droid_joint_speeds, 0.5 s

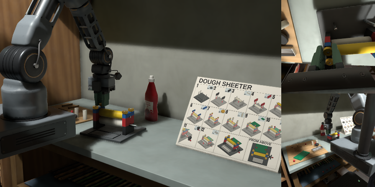R joints -5 26 124 0 30 171, 428 34 111, 0 0 -100, 25 -97 0, 20. Torso joints 450. Base. Camera -605 -1067 483, 74 64 -22, 66 -75 0

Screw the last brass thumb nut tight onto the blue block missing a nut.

[0.00, 0.00, 0.00, 0.00, 0.00, -0.38, 0.62, 0.000, 0.000, 0.000, 0.000]
